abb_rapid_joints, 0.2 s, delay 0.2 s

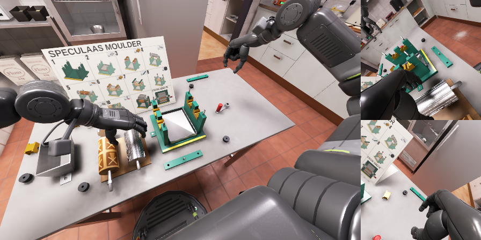R joints 135 81 -104 101 93 -74 11, 484 -433 1012, 0 0 -100, 99 16 0, 23, tips 15 20 125, 15 73 126, 6 44 74, -10 40 66, -21 40 59. L joints 120 38 -111 118 116 -41 -23, 382 24 889, 0 0 -100, 2 100 0, 76, tips 15 -1 125, 21 -92 126, 4 -92 125, -12 -93 121, -27 -91 108. Torso joints 192. Base. Camera 140 -35 1267, 53 -29 -80, -40 -91 6
T_ROB_R: MoveAbsJ [134.9,81.4,-104.3,100.9,92.5,-73.9,11.2], vmax, fine, tool0;
T_ROB_R: g_MoveTo 23.5;
T_ROB_R: Set_thumb [14.6,20.2,124.6];
T_ROB_R: Set_index [15.1,73.4,125.9];
T_ROB_R: Set_middle [6.4,43.9,73.8];
T_ROB_R: Set_ring [-9.9,40.3,66.2];
T_ROB_R: Set_little [-21.2,39.6,59.1];
T_ROB_L: MoveAbsJ [120.0,37.9,-111.2,118.3,115.6,-40.5,-22.9], vmax, fine, tool0;
T_ROB_L: g_MoveTo 75.7;
T_ROB_L: Set_thumb [14.8,-1.4,124.6];
T_ROB_L: Set_index [20.9,-92.2,125.6];
T_ROB_L: Set_middle [3.8,-92.1,125.4];
T_ROB_L: Set_ring [-12.3,-93.1,121.4];
T_ROB_L: Set_little [-27.0,-91.3,108.4];
Set_torso [192.1];
Set_base [0.0,0.0,0.0];

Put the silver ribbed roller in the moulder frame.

T_ROB_R: MoveAbsJ [134.9,81.3,-104.3,100.8,92.5,-73.8,11.2], vmax, fine, tool0;
T_ROB_R: g_MoveTo 23.7;
T_ROB_R: Set_thumb [14.7,20.2,124.6];
T_ROB_R: Set_index [15.0,73.2,125.9];
T_ROB_R: Set_middle [6.5,44.1,74.2];
T_ROB_R: Set_ring [-9.9,40.0,65.6];
T_ROB_R: Set_little [-21.9,39.7,58.6];
T_ROB_L: MoveAbsJ [118.1,37.4,-112.5,118.2,113.1,-38.7,-22.6], vmax, fine, tool0;
T_ROB_L: g_MoveTo 71.7;
T_ROB_L: Set_thumb [14.8,-4.5,124.6];
T_ROB_L: Set_index [20.9,-91.2,125.6];
T_ROB_L: Set_middle [3.8,-91.1,125.4];
T_ROB_L: Set_ring [-12.3,-90.1,121.4];
T_ROB_L: Set_little [-28.0,-91.3,108.4];
Set_base [0.0,0.1,0.0];
